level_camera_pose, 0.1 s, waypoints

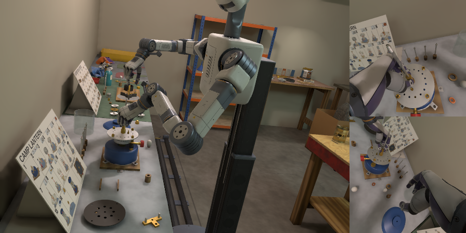R -166 405 1593, 0 100 0, -60 0 -80, 27, tips 15 18 124, 15 76 125, 6 44 75, -10 40 67, -21 39 60. L -156 535 1313, -15 94 32, 89 -1 45, 2, tips 15 -34 124, 16 -59 125, 6 -44 72, -10 -41 63, -21 -39 57. Base. Camera 1538, 5 33 94, 99 -15 0
R458601648500600500440500420027t500500500i500500500m500500500r500500500l500500500 L461634578485594532589499545002t500500500i500500500m500500500r500500500l500500500 B500500500

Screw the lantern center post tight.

R459601648501600500440500420027 L461634578497594534599498512000t502479492i503521492m500500495r500500496l501500497
